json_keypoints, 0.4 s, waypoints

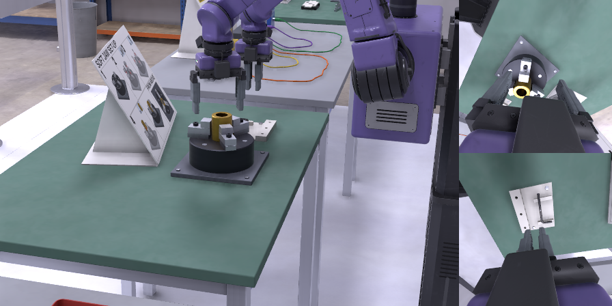R 443 -217 131, 0 0 -100, 100 1 0, 17. L 439 142 180, 0 -1 -100, 86 51 0, 94. Base. Camera -28 1742 708, 25 -90 -36, -96 -27 1
{"right": {"points": [442.7, -216.9, 250.5, 424.3, -217.3, 130.5, 461.0, -216.8, 130.5]}, "left": {"points": [438.7, 142.4, 299.9, 488.1, 170.8, 180.0, 390.4, 112.7, 179.9]}, "base": [0.0, 0.0, 0.000]}

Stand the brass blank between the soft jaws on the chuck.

{"right": {"points": [442.3, -217.4, 250.4, 423.9, -217.9, 130.4, 460.6, -217.4, 130.4]}, "left": {"points": [427.4, 207.2, 325.4, 476.6, 236.1, 205.5, 378.6, 178.4, 205.3]}, "base": [0.1, 0.0, -0.001]}
